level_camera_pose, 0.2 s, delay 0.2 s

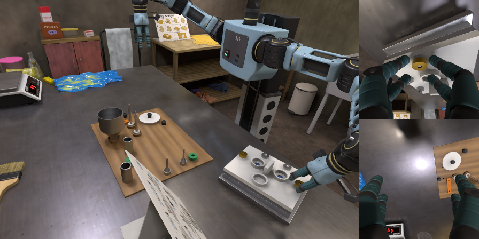R -173 244 1085, 0 100 0, 34 0 -94, 112, tips 19 -66 131, 19 66 131, -19 66 131, -19 -66 131. L 388 489 454, -15 91 40, -93 1 -37, 29, tips 19 23 131, 19 -23 131, -19 -23 131, -19 23 131. Base. Camera 578, 2 53 85, 100 -4 0
R457561521500600500534500406112t500500500i500500500m500500500r500500500 L597622363485591540407501463029t500500500i500500500m500500500r500500500 B500500500

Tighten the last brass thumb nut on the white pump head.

L596617364479591537413500450029i500499500
